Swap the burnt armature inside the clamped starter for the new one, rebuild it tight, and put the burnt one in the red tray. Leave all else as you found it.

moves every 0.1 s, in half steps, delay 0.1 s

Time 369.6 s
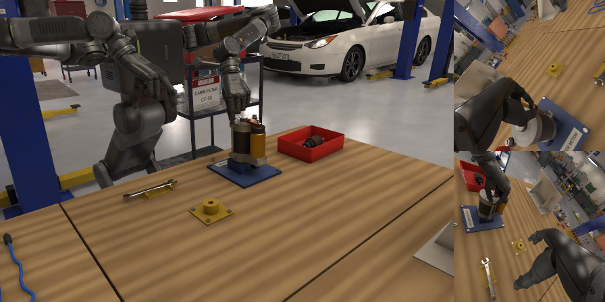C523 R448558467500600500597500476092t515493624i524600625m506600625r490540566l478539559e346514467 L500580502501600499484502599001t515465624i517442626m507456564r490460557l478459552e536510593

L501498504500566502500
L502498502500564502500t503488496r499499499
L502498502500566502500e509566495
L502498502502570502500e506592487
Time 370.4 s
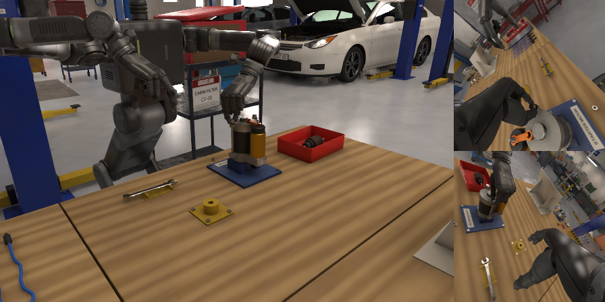C523 R448558467500600500597500476092t515493624i524600625m506600625r490540566l478539559e346514467 L501580502498600499578502563001t516465624i517442626m507455563r490458556l478458551e537533591

L500498502500612500500t501490497i501512496r500499500
L501498504500574500500t500496499i500505499
L501498504t500501500i500499500r500501500
Li501498500r500501500
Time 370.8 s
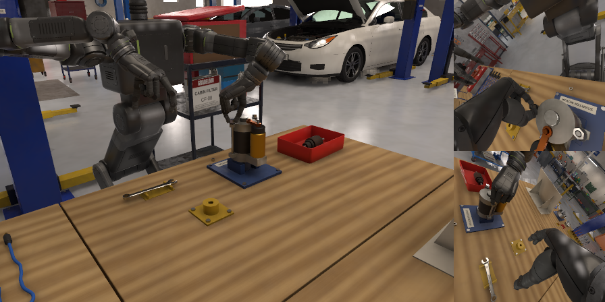C523 R448559467500600500597500476092t515493624i524600625m506600625r490540566l478539559e346514467 L500580502497600501600503496002t517466624i516442626m507455563r490458556l478458551e528537573

Lt500501500i501498500
Lt500502500i500498500
L500498502t499505500i499495499m500500501r500500501l500500501
Lt499504500m500501505r500501504l500502504
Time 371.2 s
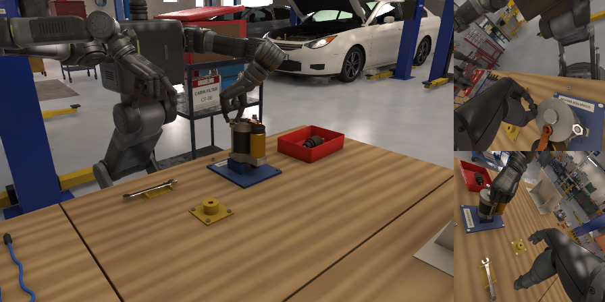C523 R448558467500600500597500476092t515493624i524600625m506600625r490540566l478539559e346514467 L501580502497600501600503494005t517467624i517439626m507455563r490459556l478458551e527536573

Li499497499m500500505r500501503l500501503
L499498504500496500500m500500506r500501506l501502505
L499498504500458500500t499500500l501500503e524498538
L501498504498414498500m499499503r500500504l500500503
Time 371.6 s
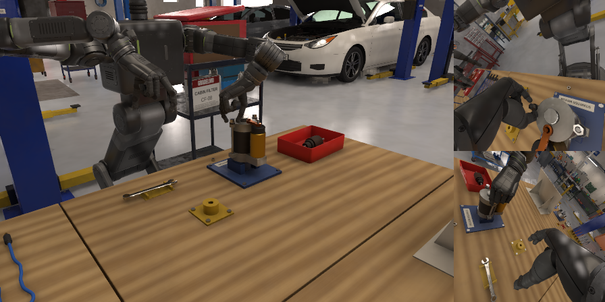C523 R448558467500600500597500476092t515493624i524600625m506600625r490540566l478539559e346514467 L500580502498600501600502495011t516471624i516435625m507456567r490460560l478460554e528536573

L503498505498392498500m499500502r500500502l500500502
L499496504498386502500m500500502r500500502e540476593
L497496504498398502500m500500502r500500502
L498496502498412502500m500500502l501500501e517452547
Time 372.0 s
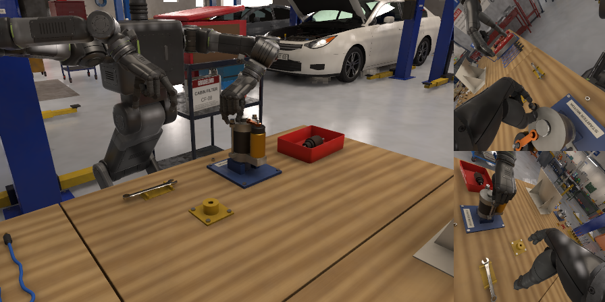C523 R448558467500600500597500476092t515493624i524600625m506600625r490540566l478539559e346514467 L501580502499600500579501561011t515471624i516434625m506456571r490460565l478460558e537534590

L498498502498422502500
L497498504500424500500m500501501e505470519
L497498504500424500500m500501501l500501501e500494502
L500498502500422500500
